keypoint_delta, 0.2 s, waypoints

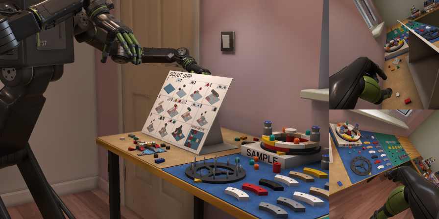R -132 69 1258, 0 100 0, 91 0 -42, 96, tips 15 -12 123, 21 106 124, 4 106 125, -13 107 122, -28 104 102. L 158 237 1842, 8 92 -37, -67 33 66, 12, tips 15 -27 124, 15 -66 126, 6 -44 74, -10 -40 66, -21 -39 59. Base. Camera 416, 0 17 98, 100 1 0

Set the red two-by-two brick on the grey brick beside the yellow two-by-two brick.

R500500500 L495536516521506530515511535t500500500i500500500m500501499r500500500l499500500 B500500500
